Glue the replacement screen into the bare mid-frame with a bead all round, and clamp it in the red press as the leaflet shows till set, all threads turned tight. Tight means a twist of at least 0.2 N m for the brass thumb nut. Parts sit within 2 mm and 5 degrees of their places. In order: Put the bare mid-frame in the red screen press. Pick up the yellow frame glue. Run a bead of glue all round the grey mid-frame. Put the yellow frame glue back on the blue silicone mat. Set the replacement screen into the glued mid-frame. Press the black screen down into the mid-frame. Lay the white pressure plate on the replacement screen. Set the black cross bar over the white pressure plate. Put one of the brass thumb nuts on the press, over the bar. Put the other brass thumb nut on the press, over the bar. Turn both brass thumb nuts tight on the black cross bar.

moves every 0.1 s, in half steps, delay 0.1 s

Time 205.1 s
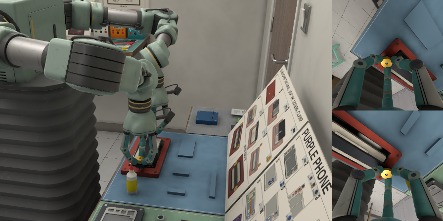C523 R485634472500600500489500401019t500480647i512509646m486510646e468549409 L493634519499600500588500453019t500516646i518490647m486492646e500560588

R492496507499526498500i482488488 L500496509501528497500t500492496i487514491m515500493
R493496508500536500500t500520490m517478485 L500496509500538500500t500493497i488514492m514499494
R495496507500544500500 L500496509500546500500i489514493
R495496507500550500500i481489489m515478486 L500496509500550500500i489515492
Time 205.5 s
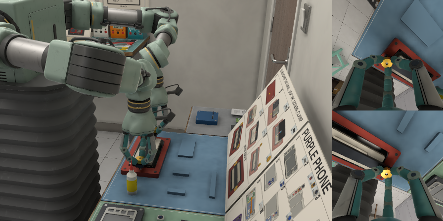C523 R484634472500600500479500402018t500480647i513508646m487510646e468549409 L493633519500600500582500443019t500517646i516490647m485493646e500559588

R495496507500552500500 L500498509500552500500
R497496506500546500500i482490489m514477486 L499498507500546500500i491515493
R497496506500536500500 L499498507500536500500
R497496506500526500500t500519490i483490490m513477487 L501496506500528500500
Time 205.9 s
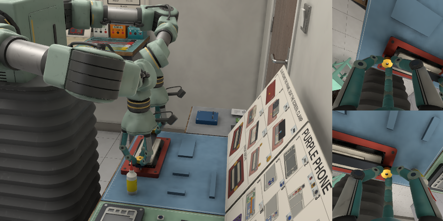C523 R484633472500600500455500411018t500480647i513508646m487510646e467552408 L493634519500600500566500425019t500517646i515490647m484494646e500557588

R497496506500520500500i483491490m512477487 L501496506500522500500
R498496508500518500500t500519491 L501498506502520499500m515497494
R498496508500518500500t500520490m512476487 L501498506501520497500
R498496508500518500500t500521490i482492490m512475487 L499498507501520497500
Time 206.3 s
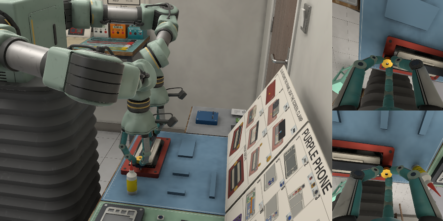C523 R484633472500600500444500417019t500480647i514507646m488511646e467553408 L493633519500600500556500417019t500517646i515489647m483495646e500556587

R498496508500518500500 L499496507500520500500
R498496508500518500500 L499496507500520500500i491516492m518496494
R498496508500518500500 L501496506500518500500
R498496508500518500500t500520490i482494491m510475488 L501496506500518500500t499491496i491517492m519496494
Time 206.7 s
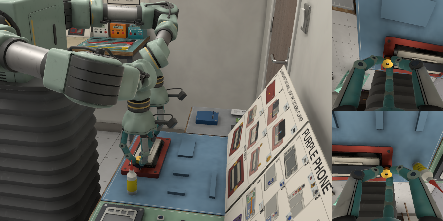C523 R484633472500600500437500423019t500480647i514506646m489511646e467554408 L493633519500600500548500412019t500517646i515489647m483496646e500555587

R498496508500518500500 L500496504500520500500t499491496m520496493
R498496508502518499500 L500498504500520500500t499491496
R498496508502518499500t500519491i483496492m509476489 L500498504500520500500t499492496i491516493m519496493
R498496508502518499500 L501498506499520498500t499492496m518496494
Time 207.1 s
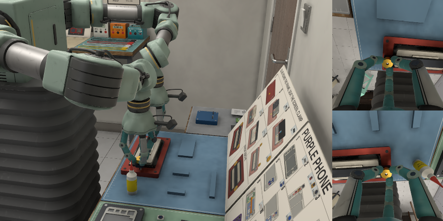C523 R484633472500600499430500429018t500480647i514505646m489512646e467555408 L493633519500600500540500408019t500517646i515489647m483496646e501554587

R498496508500518500500 L501496506499520498500
R498496508500518500500 L501496506499520498500t499492496
R498496508500518500500i482499492 L500496504500520500500t499491496i491517492m519496493
R498496508500526500500t501518491 L500498504500528500500t499491496m520496493
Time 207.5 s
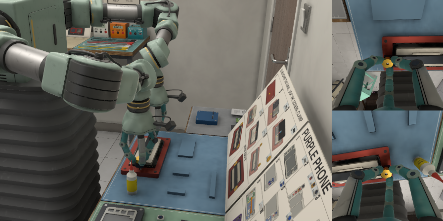C523 R484633472500600500423500436019t500480647i515504646m489512646e466556407 L493633520500600499531499405020t500517646i514489647m482496646e501553587

R499496507500536500500t501518491i481500492m509477489 L500498504502538499500t499490495m521496492
R498496505500536500500t501517492i479499491m512482490 L500496504502538499500t499490495
R498496505500532500500 L500496504502534499500
R498498505500526500500 L500496504500526500500t499489495i490519491m523496491
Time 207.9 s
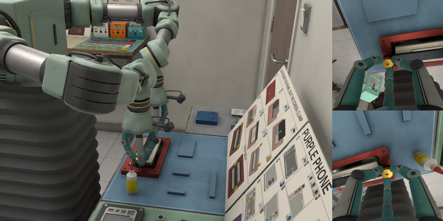C523 R484633472500600500415500448019t500481646i517504646m485508646e466557407 L493634520500600500516500401020t500518646i514489647m482496646e501552586

R498498501500496500500t501516492i477501490m512481489 L498498501500496500500t499486494i491519491
Lt499486494m519504490
Rt501515492i476503490 Lt499486493
Lt499487494i488508493m519507490
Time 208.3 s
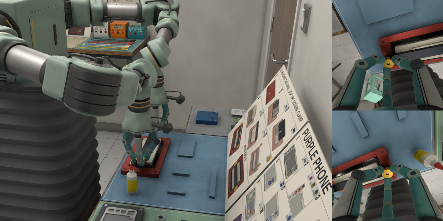C523 R484633472500600499412500452019t500482646i517504647m485509647e466557407 L494633520500600500512500401019t500518646i516498646m486489647e501551586

Lt499487494i486504494m518508490
L498498504500498500500t499490496i489503495m514507493
Rt501515493i478503491 L497498502500482500500t500497499i497502499m505502498
L495498503500464500500t500501500i501501500m500499500
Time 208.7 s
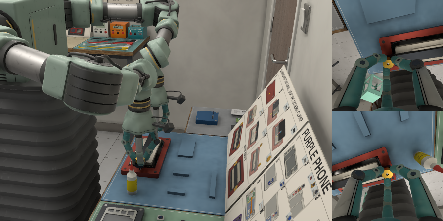C523 R484633472500600500414500449019t500482646i516505647m485509647e466557407 L494633520500600500515500401019t500518646i516499646m486488647e501552586

L495498503500456500500t500502500i502500500m499499500
Rt501515492 L497498502500458500500t500503500i503499500m498498500
Rt501515493i478502491m512482490 L497498502500472500500t500504500i503497500m496498500
Rt501514493 Lt500505500i504492501m495499500
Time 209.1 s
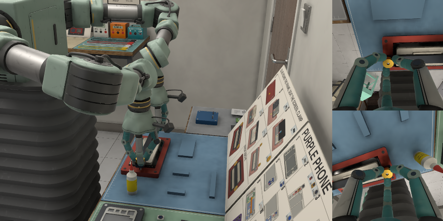C523 R484633472500600500414500449019t500482646i516506647m485509647e466557407 L493633520500600500532500405024t500521647i519499646m485487647e501553587

Rt501514493 Lt500502500i502492501m496501500
Li501493501
Li500496500m498501500
hold
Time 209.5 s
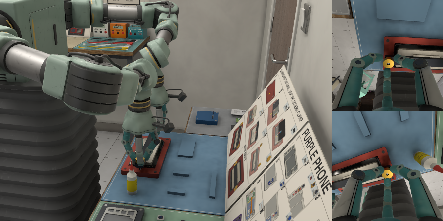C523 R484633472500600499414500449019t500482646i516506647m485509647e466557407 L493633520500600500539500408032t500524647i521491647m480487647e500554587

Lt500496500i495501500m504503500
L497498499500502500500t500495500
L499498498500508500500t500495500i495502500m505503500
L499498498500518500500t500498499i497502498m503503498
